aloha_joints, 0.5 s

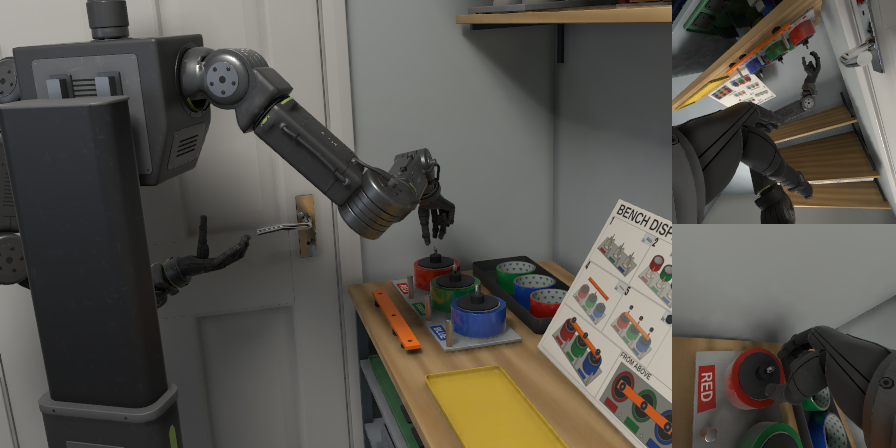R joints -3 45 4 96 33 -59 21, 477 -459 127, 0 0 -100, 96 -28 0, 37, tips 13 15 104, 20 65 105, 6 64 105, -9 35 50, -18 33 46. L joints -21 10 -36 91 137 -60 57, 252 -72 204, 28 -39 88, -1 91 41, 81, tips 13 10 103, 18 -89 104, 3 -90 105, -11 -90 102, -24 -88 86. Torso joints 920. Base. Camera -1088 -736 607, 92 29 -27, 28 -96 -7
[-0.359, 0.179, -0.621, 1.593, 2.400, -1.047, 0.988, 1.00, 0.013, 0.010, 0.103, 0.018, -0.089, 0.104, 0.003, -0.090, 0.105, -0.011, -0.090, 0.102, -0.024, -0.088, 0.086, -0.056, 0.786, 0.072, 1.679, 0.573, -1.031, 0.364, 0.46, 0.013, 0.015, 0.104, 0.020, 0.065, 0.105, 0.006, 0.064, 0.105, -0.009, 0.035, 0.050, -0.018, 0.033, 0.046, 0.920, 0.000, 0.000, 0.000]

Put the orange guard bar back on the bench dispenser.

[-0.360, 0.179, -0.621, 1.594, 2.399, -1.046, 0.988, 1.00, 0.013, 0.010, 0.103, 0.018, -0.089, 0.104, 0.003, -0.090, 0.105, -0.011, -0.090, 0.102, -0.024, -0.088, 0.086, -0.344, 0.598, 0.227, 2.017, 0.189, -1.250, 0.790, 0.48, 0.013, 0.014, 0.104, 0.020, 0.065, 0.105, 0.006, 0.064, 0.105, -0.009, 0.035, 0.054, -0.018, 0.033, 0.048, 0.920, 0.000, 0.000, 0.000]
